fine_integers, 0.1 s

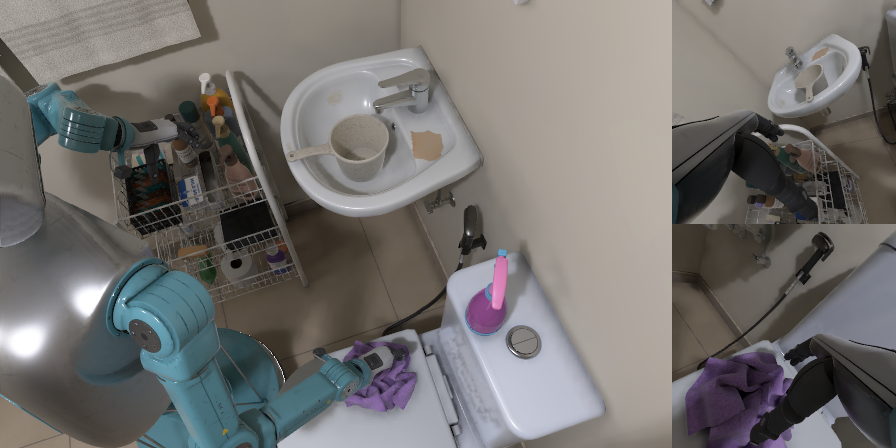R 263 -449 88, 0 0 -100, 87 -50 0, 96, tips 15 -12 123, 21 106 124, 4 106 125. L 375 55 529, 0 0 -100, -97 26 0, 96, tips 15 12 123, 21 -106 124, 4 -106 125. Camera 9 -618 1396, 38 30 -88, 46 -88 -10
26335,-44908,8763,27197,15725,42,9600,1520,-1219,12284,2063,10581,12415,410,10628,12505,37522,5476,52922,19086,-24945,-21,9600,1519,1198,12310,2119,-10568,12423,409,-10622,12529

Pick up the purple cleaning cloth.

26324,-44756,5519,27183,15727,35,9600,1527,-1233,12279,2037,10513,12408,415,10647,12502,37522,5478,52921,19086,-24944,-24,9600,1519,1198,12310,2119,-10568,12423,409,-10622,12529
